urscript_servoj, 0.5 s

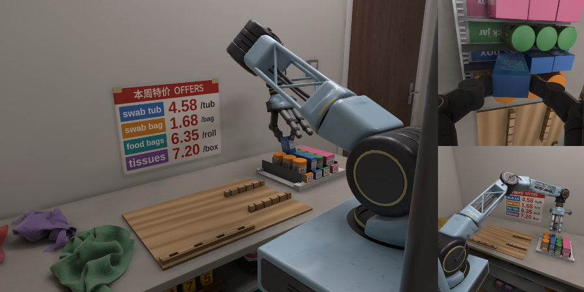R joints 6 62 -57 64 35 87 129, 695 -447 161, -30 2 -95, -95 7 30, 41, tips 0 -33 175, 30 103 174, 0 31 178, -30 100 174. Torso joints 499. Camera -156 552 499, 76 -58 -28, -61 -79 -4
servoj([0.1131, 1.0897, -0.9881, 1.1250, 0.6184, 1.5145, 2.2475])
rq_move(187)
set_thumb([0.000, -0.033, 0.175])
set_index([0.030, 0.103, 0.174])
set_middle([0.000, 0.031, 0.178])
set_ring([-0.030, 0.100, 0.174])
set_torso([0.499])

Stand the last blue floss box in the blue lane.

servoj([0.1123, 1.1178, -0.9758, 1.1425, 0.6345, 1.4756, 2.2459])
rq_move(211)
set_thumb([0.000, -0.026, 0.174])
set_index([0.030, 0.108, 0.170])
set_middle([0.000, 0.018, 0.175])
set_ring([-0.030, 0.100, 0.175])
